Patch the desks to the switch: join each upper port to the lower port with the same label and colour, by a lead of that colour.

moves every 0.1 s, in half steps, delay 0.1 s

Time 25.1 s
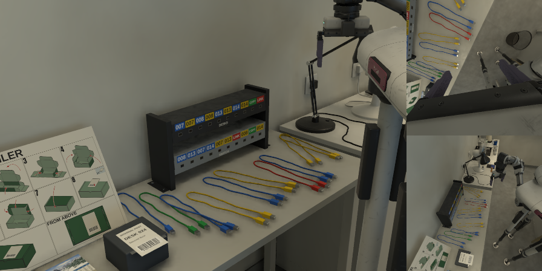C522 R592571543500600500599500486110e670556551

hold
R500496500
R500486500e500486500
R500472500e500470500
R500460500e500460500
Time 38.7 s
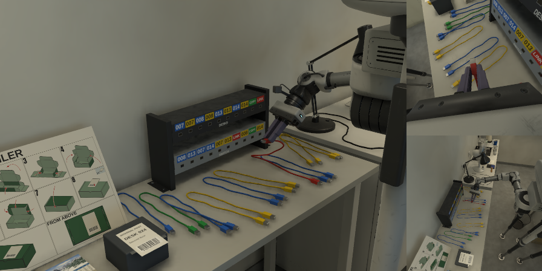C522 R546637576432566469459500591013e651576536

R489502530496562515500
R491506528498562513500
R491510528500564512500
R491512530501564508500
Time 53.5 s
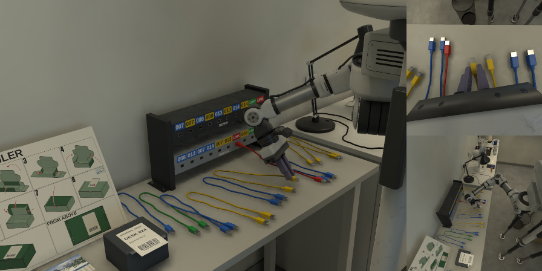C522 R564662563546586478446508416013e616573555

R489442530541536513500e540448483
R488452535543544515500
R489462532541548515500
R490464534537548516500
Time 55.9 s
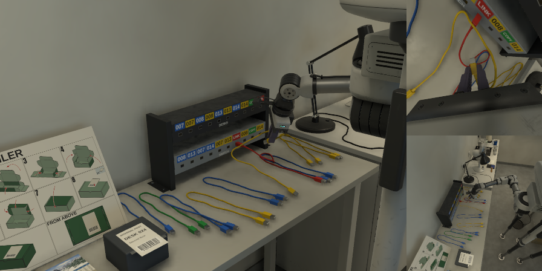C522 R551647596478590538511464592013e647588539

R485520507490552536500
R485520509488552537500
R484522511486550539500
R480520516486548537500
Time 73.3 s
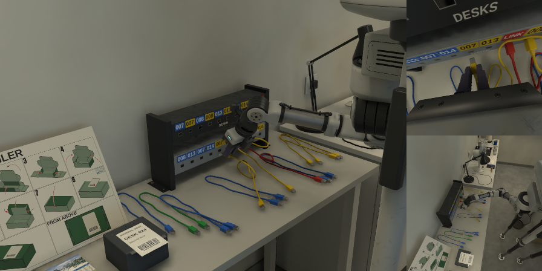C522 R514654587462582543575500566013e623619541

hold
hold
hold
R498498502
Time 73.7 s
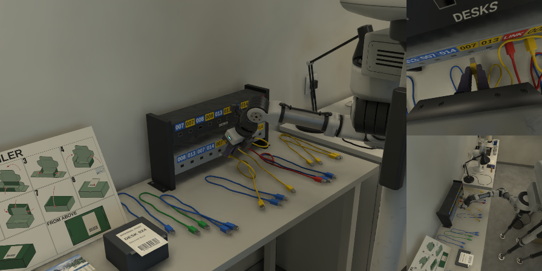C522 R514654587462582543575500566013e623619541

R497494507500502502500
R495494507
R495496507
R493498507498500500500
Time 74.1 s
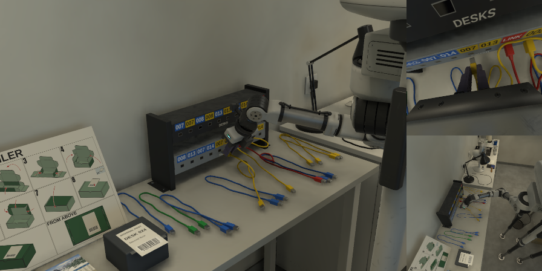C522 R514653588462582543576501565013e622619542

R493498507
R495500505
R497500505
R495500505e497494505
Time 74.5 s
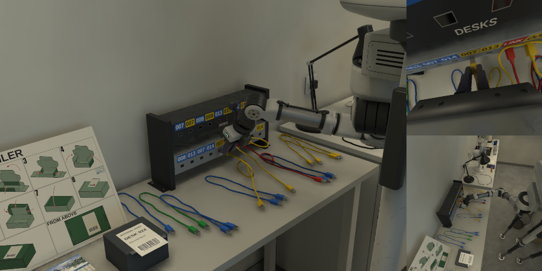C522 R513653589462582542576502565013e621619542

R493500507e495492507
R493500507
R493500507
hold
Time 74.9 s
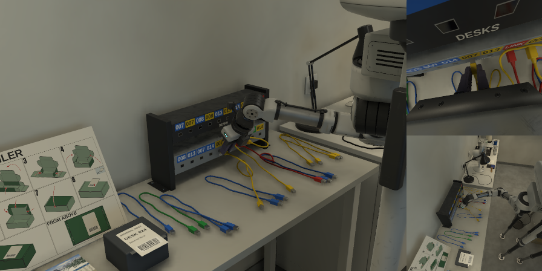C522 R511653591462582542576502565013e620618544

hold
hold
hold
hold
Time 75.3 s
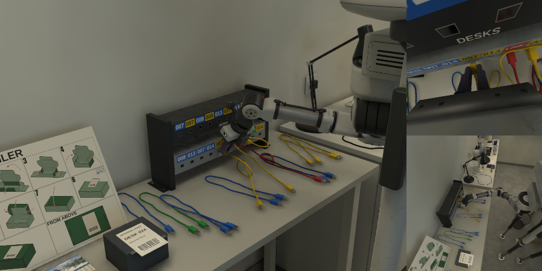C522 R511653591462582542576501565013e620618544

hold
R492500510
R487500517
R483500519502500502500
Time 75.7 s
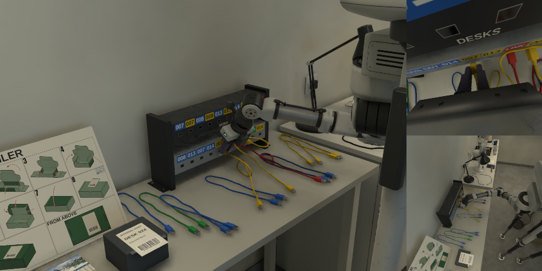C522 R511653591462583542576502565013e618617544

R483500521
R485500519
hold
hold
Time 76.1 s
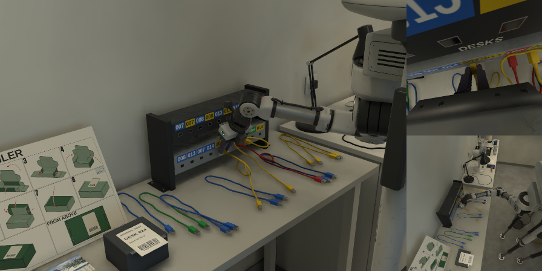C522 R510653592463584541575501566013e617617545

R492500512
R497500505
R500500500
R500498500
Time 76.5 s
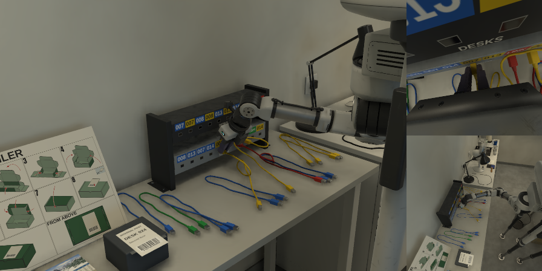C522 R510653592462583542576501565013e618618544

R500498500
hold
hold
R502498500500500500511
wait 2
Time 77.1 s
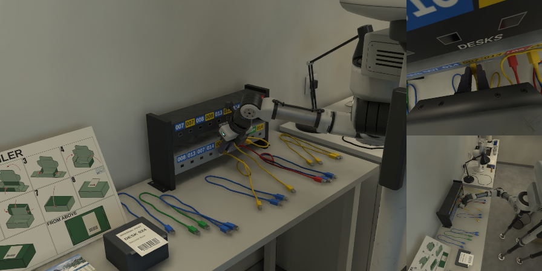C522 R510653592462582542576501565013e618618544

hold
hold
hold
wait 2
Re506480509
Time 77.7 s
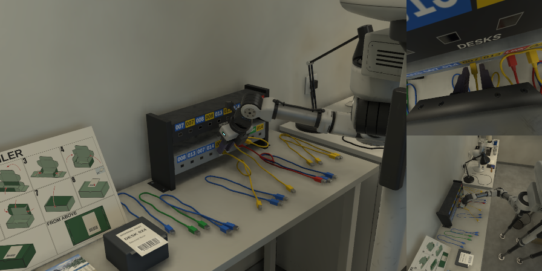C522 R510653592462582543576501565024e619618544

R498500500e512450520
Re513432526
Re511424527
R500500500500500502500e506420525
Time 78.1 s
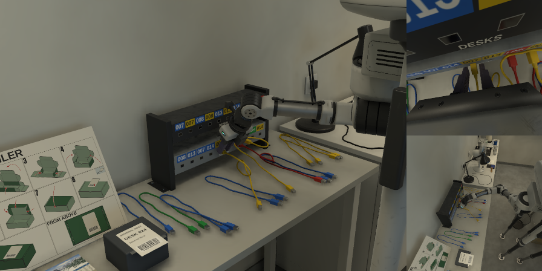C522 R510653592462582543576501565024e620605549

R500498500e502420522
R500498500500500500500e497424519
Re489420518
Re488420514
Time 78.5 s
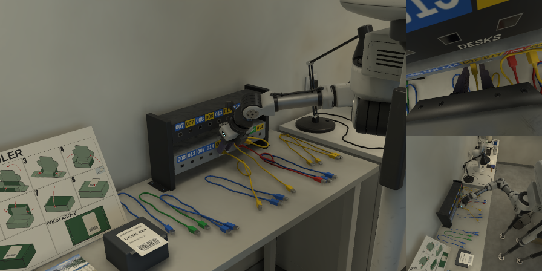C522 R510653592462582543576501565024e620588553

R500498500
hold
hold
hold
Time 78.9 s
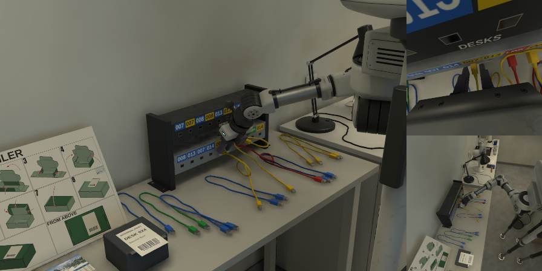C522 R510653592462582543576502565024e619582554

hold
R507486493
R517474483
R530462462500492500500e523400492
R539456446500482500500e537384481
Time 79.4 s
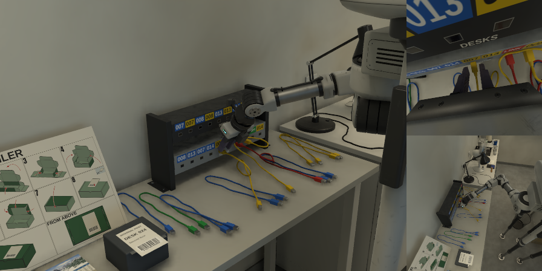C522 R512649589461582542575502566024e622573553

R539462446500462500500
R531476454500446498500
R522482462500438498500
R516488463500436498500
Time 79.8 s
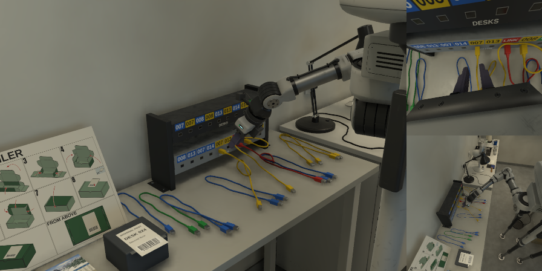C522 R520642578451582529552501586024e632559547

R514490465500438500500
R514492465500438500500
R512494463498438500500
R511496459498436500500e526562498
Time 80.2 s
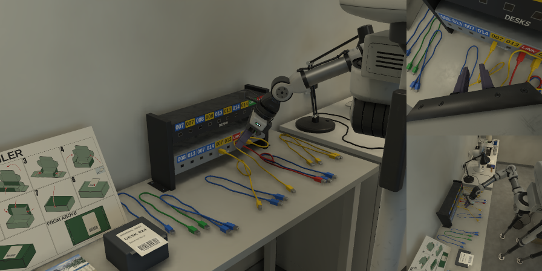C522 R523640571443582504508500600024e638562544

R509496458500434500500
R509496458500434500500
R509500458500436500500e490544514
R509500460500436500500
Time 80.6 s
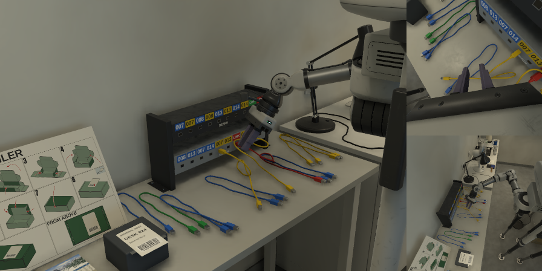C522 R525639562447582477461501592024e639573545

R511502459500436500500
R513504459500436500500e467518520
R516504463500438500500e467510518
R518504464500438498500e465506518
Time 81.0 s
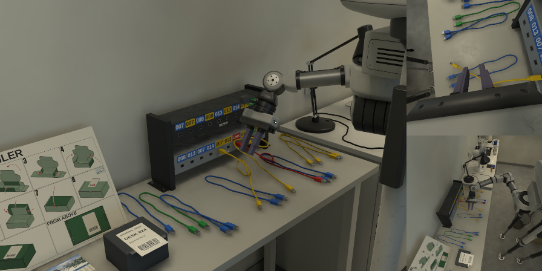C522 R528640553463582456423500564024e632578549

R520504464502436500500e459502519
R522508466500436500500e462508517
R525508467500438500500e464504514
R527510471500438500500e462502515
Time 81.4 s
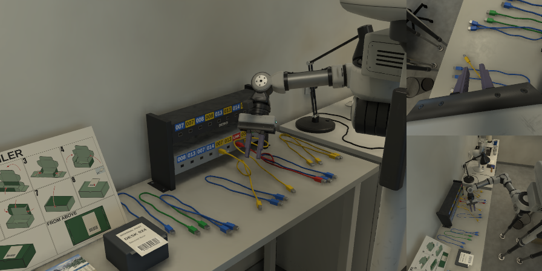C522 R533641546488582444402500522024e624579552

R528514473500438498500e460498515
R528518475500438498500e464504512
R526516477500436500500e464500512
R527522479500436500500e463504510
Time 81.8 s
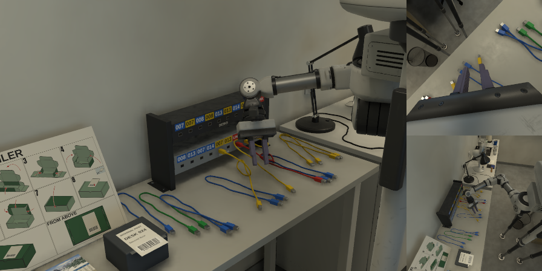C522 R539644540514582445403500475024e616579555

R525528481500438500500e463504510
R524530484500440500500e465502508
R520538486500442498500e467510508
R516542489500448500500e467510506
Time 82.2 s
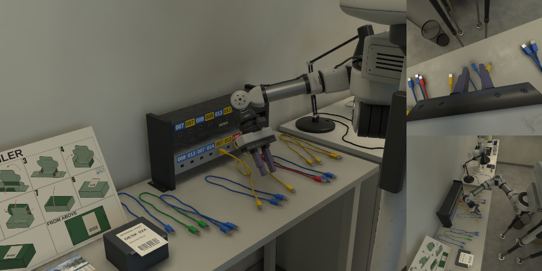C522 R544650536538582457425500434024e608581557

R513548492500466500500
R510542496500484500500
R506538497500494500500
R504528499
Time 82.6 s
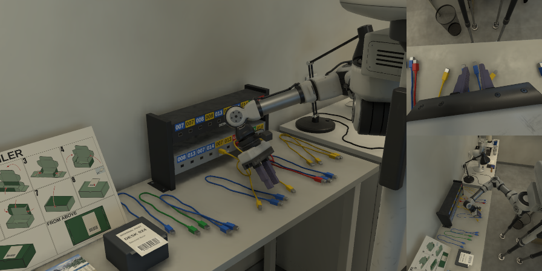C522 R547659534546582466441500419024e605585557

R502520500
R500514500
R500508500
hold
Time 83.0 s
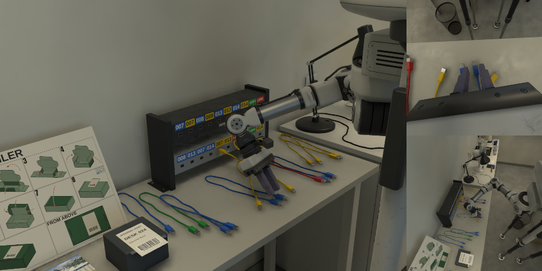C522 R547664534546582466441500419024e605587557

R500500500
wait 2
R500506500
R500512500
R500518500
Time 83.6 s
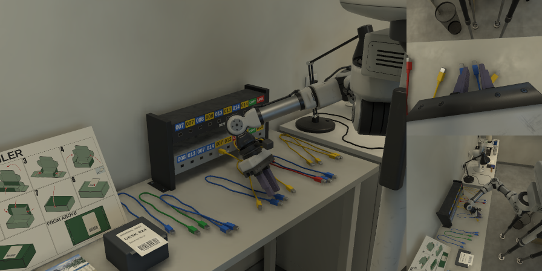C522 R547665534546582466441500419024e605588557

R500522498
R500522498
R500520500e494502501
R500514502e494500501
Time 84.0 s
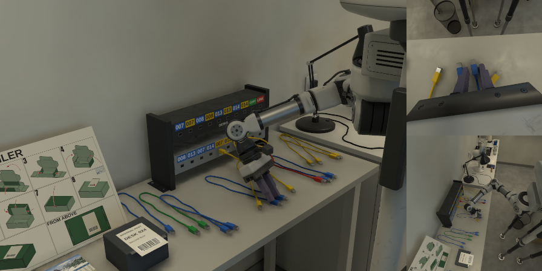C522 R547669534546582466441500419024e604590557

R500508502
R500504500
hold
hold
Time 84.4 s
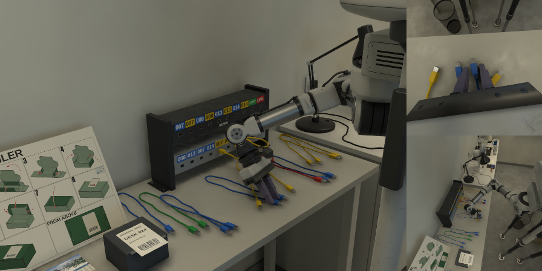C522 R547671534546582466441500419024e604590557

hold
hold
R500500500500500500476
hold
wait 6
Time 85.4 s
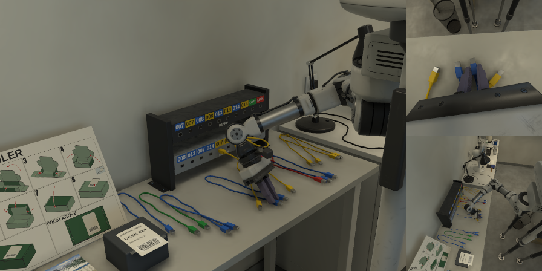C522 R547671534546582466441500419013e604590557

R498490500
R496472503500504500500
R492452510500514500500
R485434517500530500500
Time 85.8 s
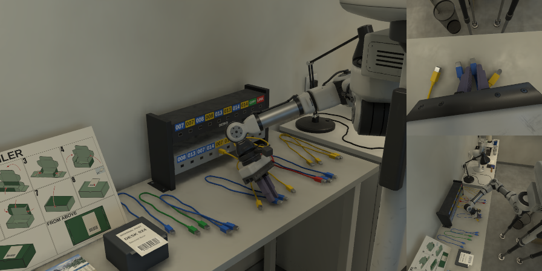C522 R547667535545582465439500421013e605588557

R476428524500546500500e520472499
R469434530500556500500e522472498
R463446533500562500500e526484496
R461456531500564500500e524488496
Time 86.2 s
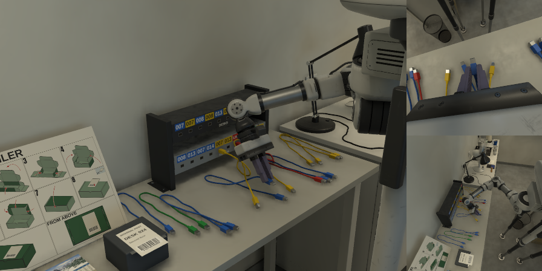C522 R541652540530582452415500447013e610583557

R460462529500564502500e522488496
R458468528500564502500e527498493
R456472526500564500500e523496494
R453480522500564500500e521496494
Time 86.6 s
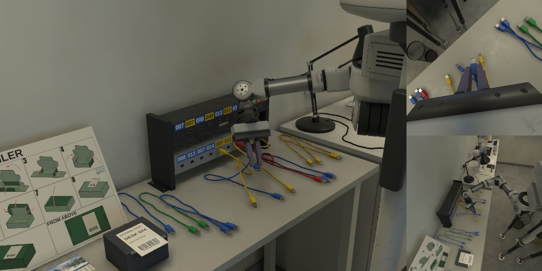C522 R532644547504582443400500493013e615581555

R452486518500566502500e529502491
R450488515500566502500e527500491
R449494511500564500500e525498492
R450498507500564500500e525496492
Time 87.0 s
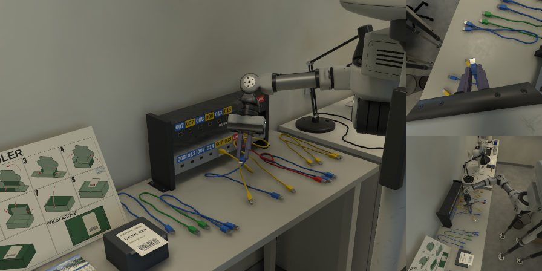C522 R521641551477582448409500541013e620581554

R450502503500566502500e525488492
R451504498500566502500e515476495
R453504496500564500500e510470498
R457508495500564500500e500458500
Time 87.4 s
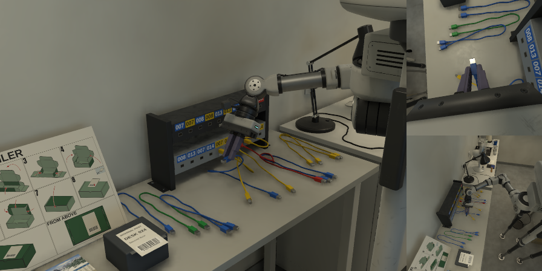C522 R511642551455582465438500579013e623577553

R461510495502564502500e492444501
R464514494502562500500e476434504
R469514495500560500500e468448505
R473514497500558500500e479500508
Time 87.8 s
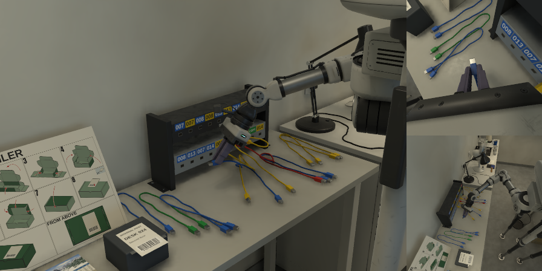C522 R502644550444582489480499598013e619565554

R475514496498558500500e490560510
R474516502500562502500e482584511
R471518507502564502500
R471518507500566502500
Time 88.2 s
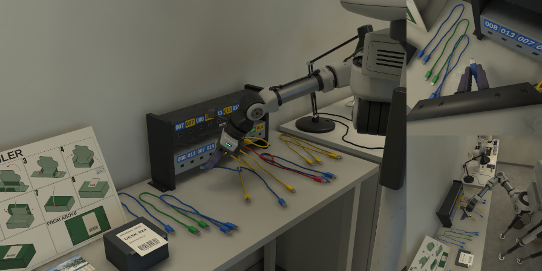C522 R497648549445582514524500597013e614579556

R471518509500566502500
R470520515500562500500e422552507
R467520522500554500500e419540504
R466514528502538500500e438524503
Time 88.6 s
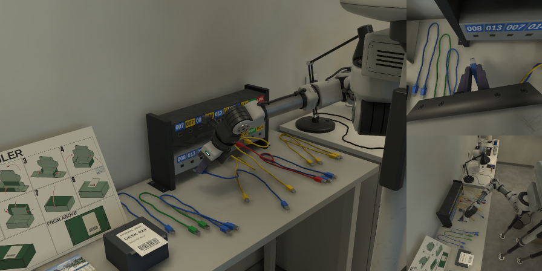C522 R489652553458582539568500573013e598591557

R471508529502522500500e458512501
R476502526500510500500e474502501
R481502520e486500500
R488500514
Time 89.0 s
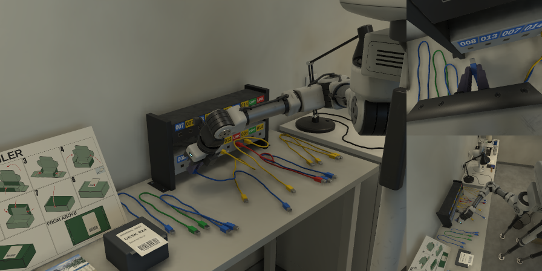C522 R484653558462582544575500566013e591592558

R493500509
R497498505
R498500500
hold
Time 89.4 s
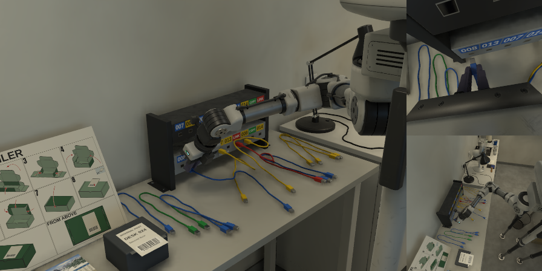C522 R483653559462582543575500566013e591592558

hold
hold
hold
hold
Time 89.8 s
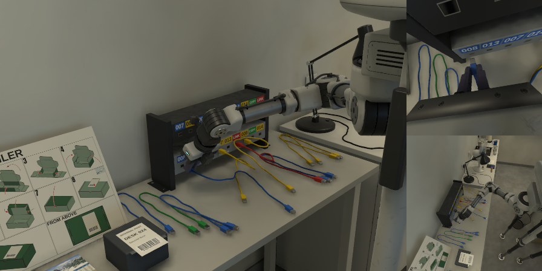C522 R483654559462582543575500566013e591593558

hold
R499500504498500500500
R497498509496500501500
R495498509
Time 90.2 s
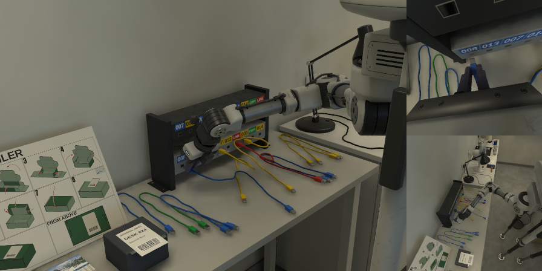C522 R482653561462582542575501566013e591593558

R495500505
R496502503
R497500505
R495500507
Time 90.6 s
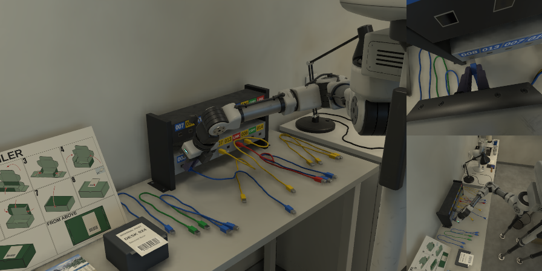C522 R481653561462582542575501566013e590593557

R493500507
R493500507
R493498507
hold
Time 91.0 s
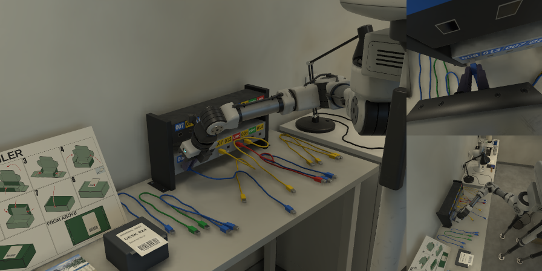C522 R480654562462583542575501566013e589593557

hold
hold
R490500512
R485498519
R483498521e486494500
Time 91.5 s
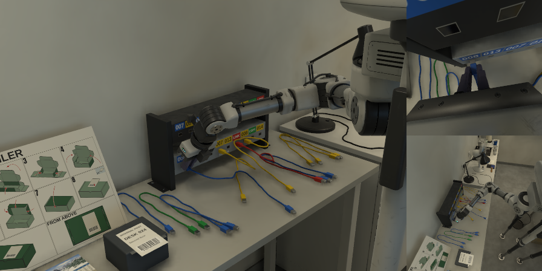C522 R480654563463583541575501566013e588593557

R480500524e486494500
R483500521
hold
hold
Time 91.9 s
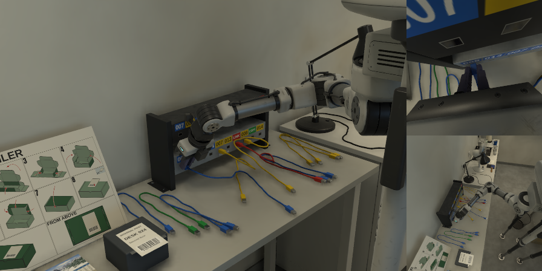C522 R479654564464584540575501566013e587592558

R492500512
R497500507
R500500502
R502498502
R502498500
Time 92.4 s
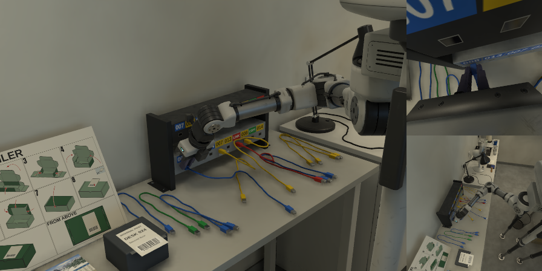C522 R479654564462583542575501566013e588592558

hold
hold
R502498500500502500511
hold
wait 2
